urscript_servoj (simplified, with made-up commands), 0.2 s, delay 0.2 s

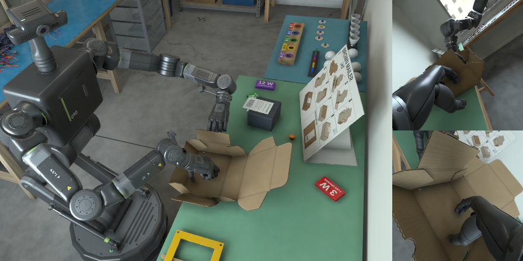R joints 60 20 -63 87 41 -66 27, 553 -5 817, 0 0 -100, 85 53 1, 57, tips 12 6 124, 24 78 125, 6 78 125, -10 40 66, -21 39 60. L joints 57 39 -50 66 120 -73 -80, 539 168 854, 3 -43 -90, -5 90 -43, 47, tips 15 -17 124, 24 -77 125, 7 -81 126, -10 -40 66, -22 -39 59. Torso joints 260. Base. Camera 874 -703 1825, -30 64 -70, 93 34 -9
right: servoj([1.0430, 0.3468, -1.1071, 1.5269, 0.7115, -1.1568, 0.4741])
right: rq_move(103)
right: set_thumb([0.012, 0.006, 0.124])
right: set_index([0.024, 0.078, 0.125])
right: set_middle([0.006, 0.078, 0.125])
right: set_ring([-0.010, 0.040, 0.066])
right: set_little([-0.021, 0.039, 0.060])
left: servoj([0.9998, 0.6804, -0.8771, 1.1549, 2.0877, -1.2666, -1.3898])
left: rq_move(129)
left: set_thumb([0.015, -0.017, 0.124])
left: set_index([0.024, -0.077, 0.125])
left: set_middle([0.007, -0.081, 0.126])
left: set_ring([-0.010, -0.040, 0.066])
left: set_little([-0.022, -0.039, 0.059])
set_torso([0.260])
set_base([0.000, 0.000, 0.0000])

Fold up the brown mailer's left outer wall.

right: servoj([1.0256, 0.3518, -1.1162, 1.5201, 0.6990, -1.1438, 0.4746])
right: rq_move(149)
right: set_thumb([0.017, 0.018, 0.125])
right: set_index([0.023, 0.076, 0.125])
right: set_middle([0.006, 0.079, 0.126])
left: servoj([0.9899, 0.7180, -0.8348, 1.0781, 2.1224, -1.3567, -1.4678])
left: rq_move(131)
left: set_index([0.024, -0.078, 0.125])
left: set_middle([0.007, -0.078, 0.125])
left: set_little([-0.021, -0.040, 0.060])
set_base([0.000, 0.000, 0.0003])
